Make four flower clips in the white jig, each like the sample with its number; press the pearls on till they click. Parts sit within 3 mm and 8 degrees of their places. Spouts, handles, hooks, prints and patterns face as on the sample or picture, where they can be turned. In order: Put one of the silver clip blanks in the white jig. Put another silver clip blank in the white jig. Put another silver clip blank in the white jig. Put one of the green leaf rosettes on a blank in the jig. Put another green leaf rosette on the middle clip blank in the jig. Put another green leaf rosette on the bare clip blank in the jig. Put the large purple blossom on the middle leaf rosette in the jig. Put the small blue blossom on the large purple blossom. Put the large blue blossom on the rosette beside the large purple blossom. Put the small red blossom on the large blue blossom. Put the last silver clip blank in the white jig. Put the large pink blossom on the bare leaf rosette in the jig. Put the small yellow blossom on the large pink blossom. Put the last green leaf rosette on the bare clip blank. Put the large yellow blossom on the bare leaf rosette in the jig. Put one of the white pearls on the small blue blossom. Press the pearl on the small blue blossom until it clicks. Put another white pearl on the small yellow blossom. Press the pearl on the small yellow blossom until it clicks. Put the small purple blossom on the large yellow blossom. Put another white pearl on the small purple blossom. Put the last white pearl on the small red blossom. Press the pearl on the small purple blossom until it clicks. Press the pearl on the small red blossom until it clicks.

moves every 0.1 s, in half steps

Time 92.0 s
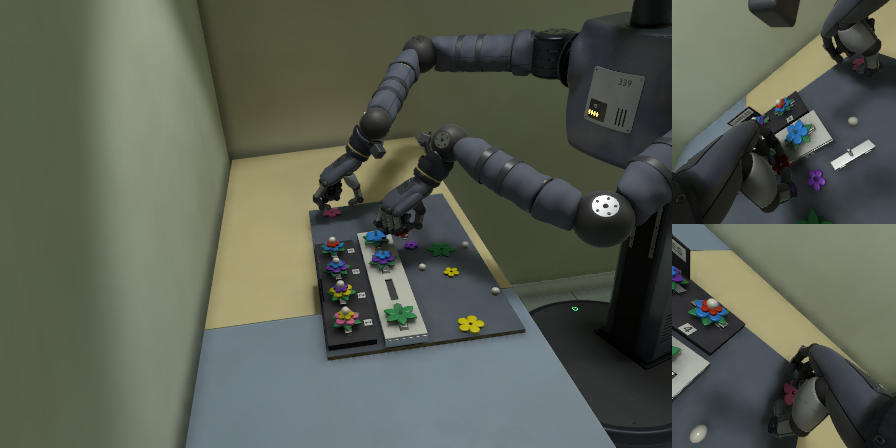C529 R486656547500600500401500484026t516518607i516575608m506543574r490540566l479539559e546587619 L517651503501600500599499517009t517471606i518437608m507457570r490459562l478460557e599621450

R467510560500508500500 L428490539499506502500e461466558
R477510544500506500500 L446494529501506503500e471464538
R487510527499504502500 L467500518501506503500t500499499e481472521
R495508513 L482504508t500500499e492486509
R498502503502502501500
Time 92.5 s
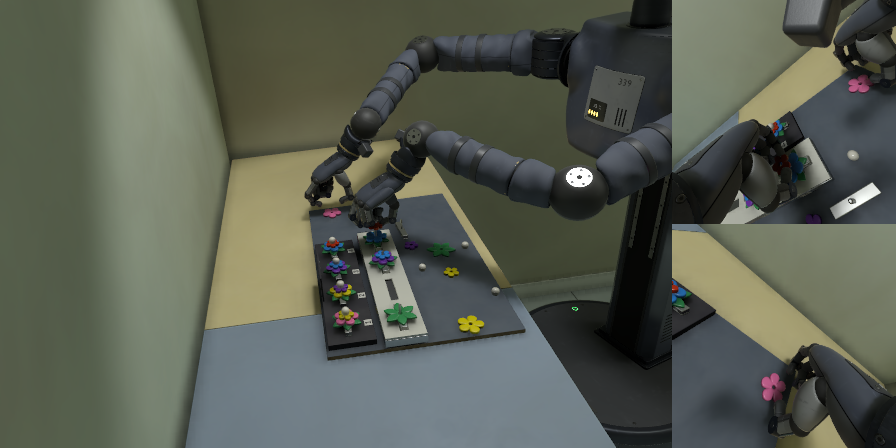C529 R481659555500600499401500488026t516518607i516575608m506543574r490540566l479539559e549588624 L507651509500600499599500513009t517471607i518437608m507457571r490459563l478460557e592613460

Lm500500501r500500501l501500501
R500500500500500500500 Lt500499499
R500500500 Lt500498499i500502499m500499500l501500500
L500500500i500503499m500500498r500500499l500500499
Lr500500498l500500498
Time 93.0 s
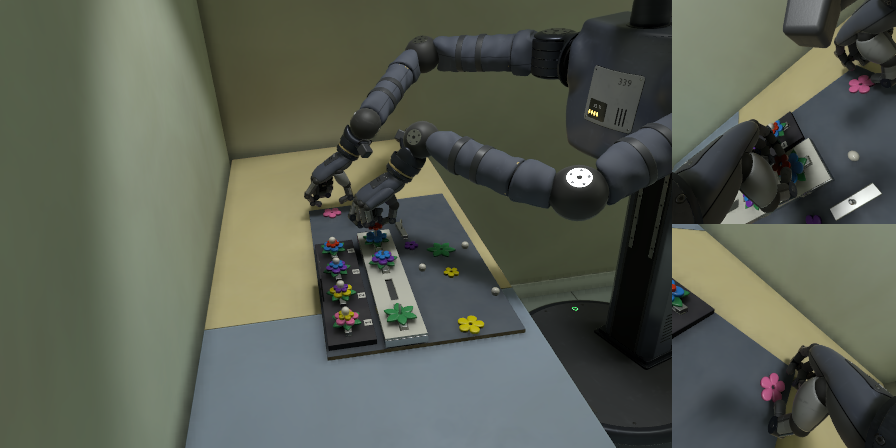C529 R481659556500600500401500489026t516518607i516575608m506543574r490540566l479539559e549588624 L506651509500600499599500513009t517471606i518437608m507456570r490459563l479460557e592613460

Lm500500498
Li500502499
Lt501500500m500499500
Lm500500501r500500501l500500501
R500510500 L500506500500498500500m500500502
R500520500 L500512500501496498500t499500500i500501500m500500502r500500502l500500502e498494499
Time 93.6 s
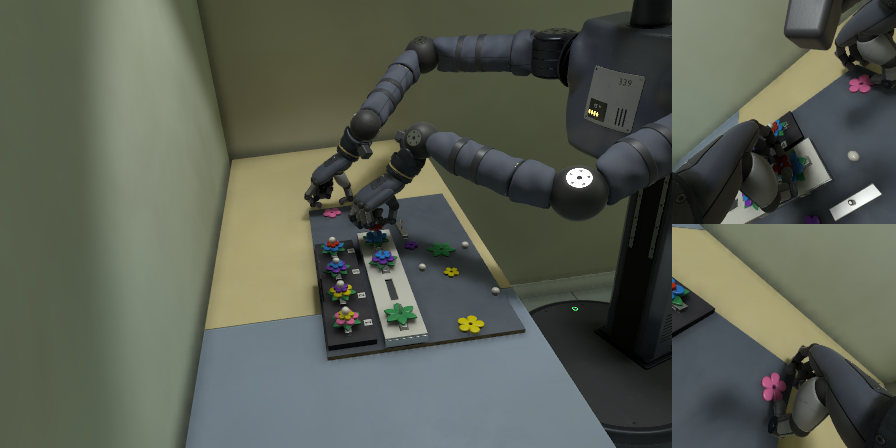C529 R481661555500600500401500489026t516518607i516575608m506543574r490540566l479539559e549588624 L506652509500600500599500514009t518471607i518437608m507456570r490459562l478460556e592614460

R500524500 L500514500m500500502e498490496
R500522500 L498512499e500494496
R501516498 L500512500r500500501e500494496
R500510500 L503514499m500500501e499492495
hold
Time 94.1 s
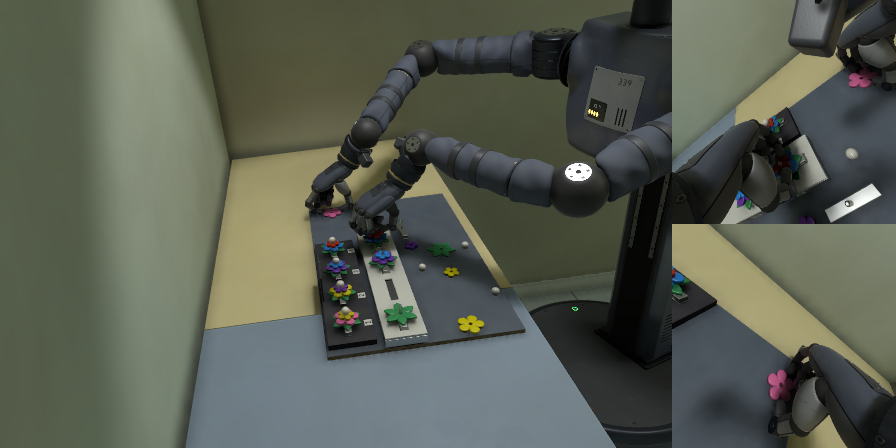C529 R481665555500600500401500489026t516518607i516575608m506543574r490540566l479539559e548590622 L506656509500600500599500515009t517471607i518437608m507456572r490459564l478460558e592611459

Ri500501500 L500502500
R502502501 Ll501500501
hold
hold
Li500501500l500500499
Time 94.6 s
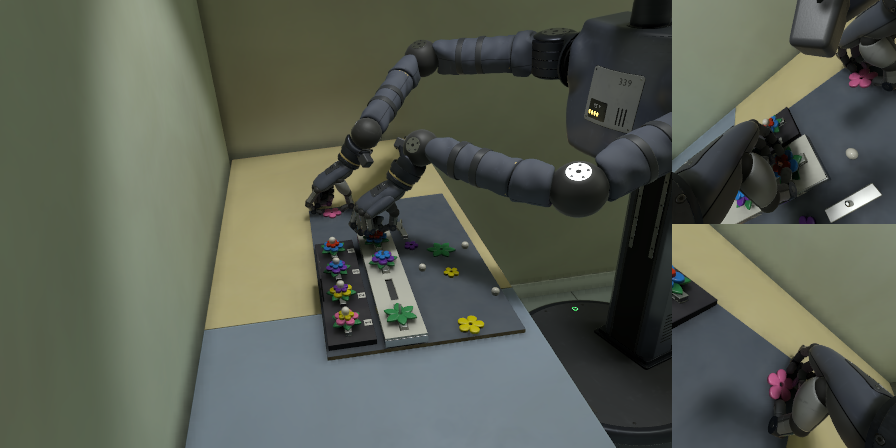C529 R481665555500600500401500489026t516518607i516575607m506543574r490540566l479539559e548590622 L506656509500600500599500515009t517471607i518437608m507456572r490459564l479460558e592611459

Lt500501500i500499500l499500499
Lt500503500i500498500
Lt500504501i500496500
Lt499505500i499495500
Lt500503500i499494500m500500501r500500501l501500501
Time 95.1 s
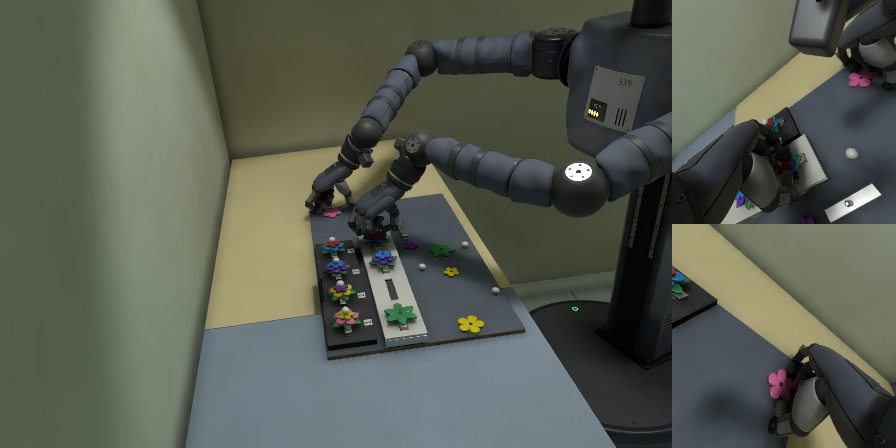C529 R481665555500600500401500489026t516518607i516575607m506543574r490540566l479539559e548590623 L506656509500600500599500515016t517476607i517433608m507456572r490459564l478460558e592611459

Li499495500
Lm500500502
L500492500t500499500i500500499r500501501l500500501
L502484501i500501500e497482494
L514484513e494472490
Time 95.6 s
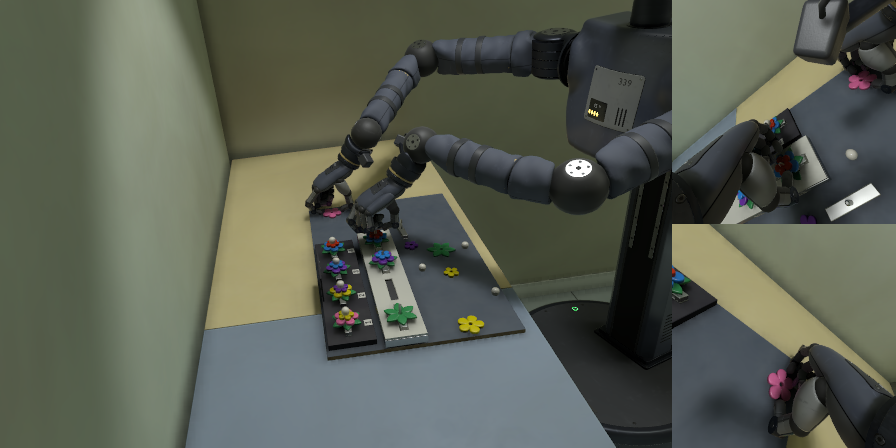C529 R481665555500600500401500489026t516518607i516575607m506543574r490540566l479539559e548590623 L507654510500600500599500515018t517476607i517430608m507456574r490460566l478461559e591610459

Ri499500500 L527488525499498502500e494472490
L539496537e496480495
L548500544500498500500e496492502
L547504546501498498500e498500508
L543508541501498498500
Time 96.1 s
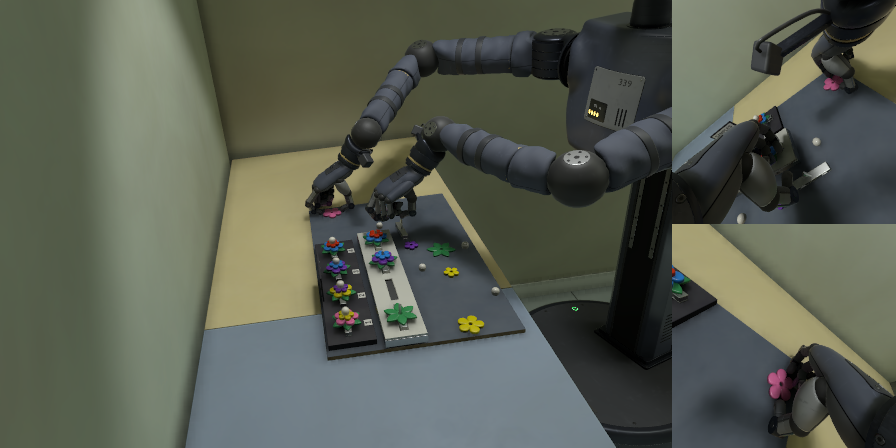C529 R481665555500600500401500489026t516518607i516575607m506543574r490540566l479539559e548591623 L517653519500600500599500516017t517476607i517430608m507456574r490460566l478461559e590606458

L529510529
Ri499500501 L519510516500498500500
L508506507
hold
R500502500
L500500500
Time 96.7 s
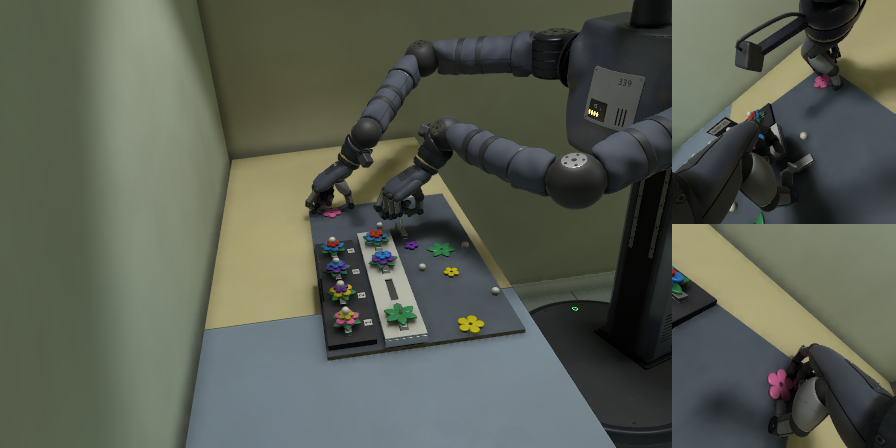C529 R481665555500600500401500489026t516518607i516575608m506543574r490540566l479539559e548590623 L522655524500600500598500518017t517476607i517430608m507456574r490460566l478461559e590607459

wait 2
L500506500t501496500i501505500
Ri499501500 L500512500
L501520498
L501526498t500501499i500501499
L500528500t499499499i500503499m500500499r500500499
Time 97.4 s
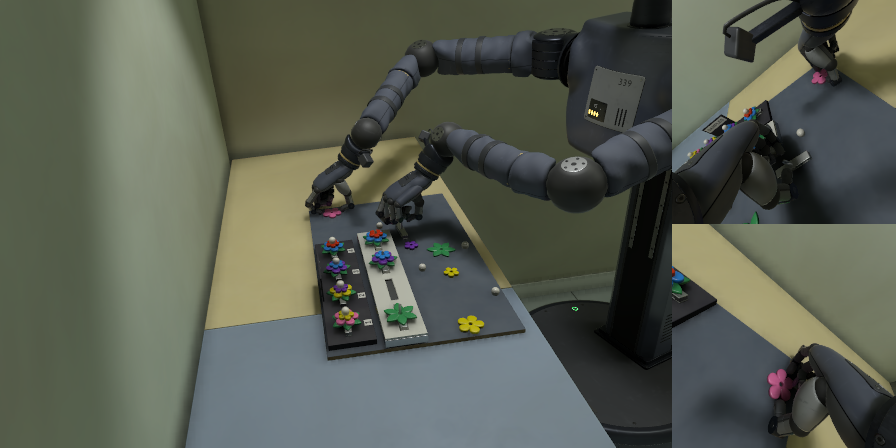C529 R481665555500600500401500489026t516518607i516575607m506543574r490540566l479539559e548590623 L522659524500600500598500518011t518472607i518435608m507456574r490460566l478461559e591610460

Ri499501501 L500526500i500501500m499500500r499500500
L500522500t500500499i500502500
L500516500t501497499i501504499m500500498r500499498l501500498
L499510497t500499501i499499501m500500501r500500501l501500500
Lt500499501m500500501r500500501
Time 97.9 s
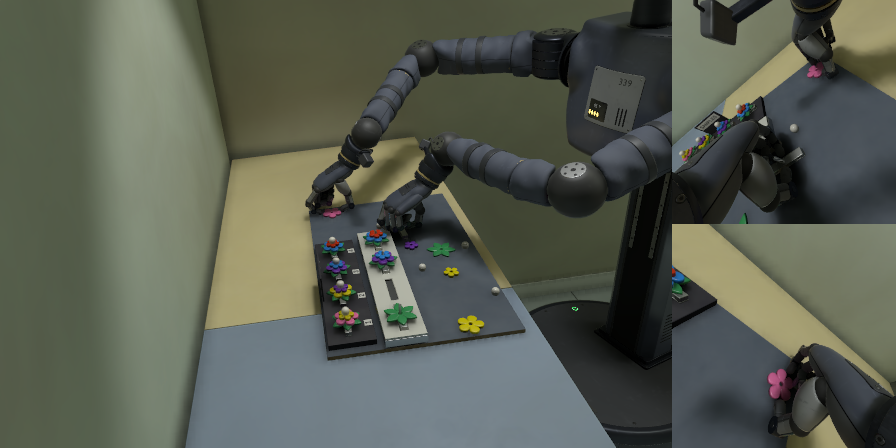C529 R481665555500600500401500489026t516518607i516575608m506543574r490540566l479539559e548590623 L522664524500600500598500517008t518470606i518438607m506457573r490460565l479460558e592612460

Li499496501
L499502497
Lt500496500i500503501
Lt500495500i500504501
Li500504500
Lt500497500i501506500
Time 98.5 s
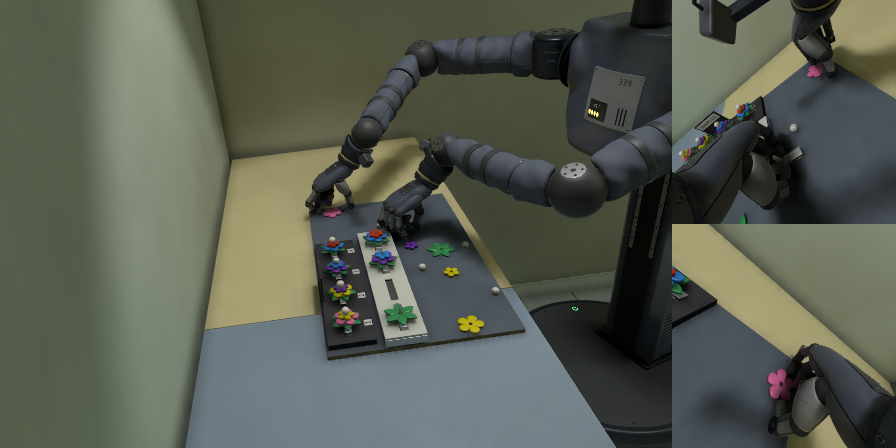C529 R481665555500600500401500489026t516518607i516575608m506543574r490540566l479539559e548590623 L522664524499600500598501517003t517466606i518439608m506457574r490460566l479461559e592612460

hold
Lt500501500i500501500
Lt500500499i500502498m500500499r500500499
Lt501497497i501504496m500500497r500500497l500500498
Lt501495497i501506496
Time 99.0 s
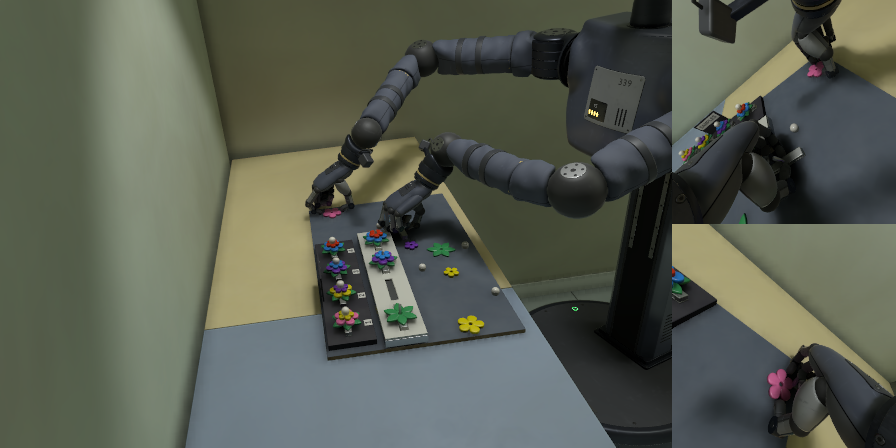C529 R481665555500600500401500489026t516518607i516575608m506543574r490540566l479539559e548590623 L522664524500600500598500518002t517466606i519441608m506457573r490460565l479461559e592612460

L501492498m500500497r500500497l501500497
L499484497t501494498i501507498m500500497r500500497
L496474486500502500500m500500497l501499498
L494470471t500495498i500505498m500500497r500500497l500500498
Ri499502501 L491468453m500500497l500500498e506478462
